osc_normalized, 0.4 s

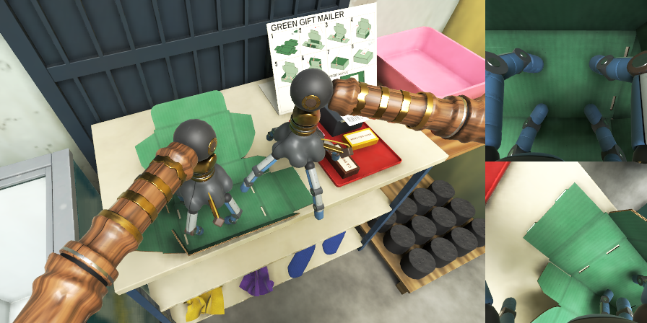R 683 -200 893, 0 1 -100, 17 99 1, 195, tips 0 -136 160, 138 0 162, 0 137 162, -137 0 162. L 728 33 841, 0 0 -100, -58 82 0, 90, tips 0 55 179, 54 0 179, 0 -54 179, -54 0 179. Base. Camera 362 152 1530, 53 -32 -78, -53 -85 0

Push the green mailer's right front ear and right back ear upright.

[0.016, 0.093, -0.203, 0.002, 0.000, -0.014, -1.00, 0.000, 0.059, 0.056, -0.085, 0.000, 0.046, 0.000, -0.088, 0.055, 0.089, 0.000, 0.056, 0.000, 0.000, 0.000, 0.000, 0.000, 0.000, 0.07, 0.000, -0.006, 0.003, 0.006, -0.005, -0.002, 0.002, -0.008, 0.004, 0.000, 0.000, 0.000, 0.000, 0.000, 0.000]
